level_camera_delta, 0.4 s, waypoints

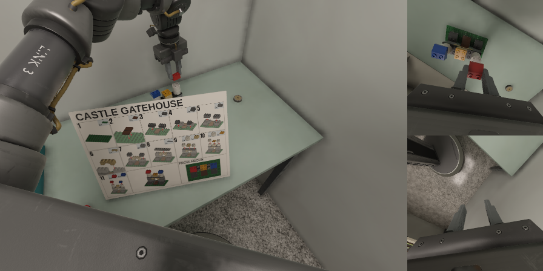R 396 221 174, 0 100 0, 21 0 98, 43. L -112 457 609, 0 100 0, 76 0 65, 30. Base. Camera 626, 0 82 57, 100 0 0

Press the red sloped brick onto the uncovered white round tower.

R500500500 L500511503500508500470 B500500500
